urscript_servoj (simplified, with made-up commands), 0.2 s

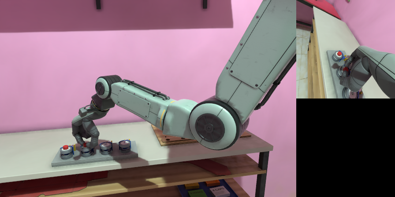R joints 44 20 84 2 -65 -3, 555 -432 48, 2 -2 -100, 74 -67 2, 5, tips 22 37 129, 24 71 131, 8 52 85, -13 49 76. Torso joints 646. Base. Camera 385 254 378, -9 -97 -23, -99 10 -4
servoj([0.7765, 0.3476, 1.4621, 0.0299, -1.1403, -0.0489])
rq_move(243)
set_thumb([0.022, 0.037, 0.129])
set_index([0.024, 0.071, 0.131])
set_middle([0.008, 0.052, 0.085])
set_ring([-0.013, 0.049, 0.076])
set_torso([0.646])
set_base([0.000, 0.000, 0.0000])

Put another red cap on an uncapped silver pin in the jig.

servoj([0.7767, 0.3473, 1.4597, 0.0299, -1.1370, -0.0490])
rq_move(249)
set_thumb([0.022, 0.039, 0.129])
set_index([0.024, 0.070, 0.130])
set_base([0.000, 0.000, -0.0001])
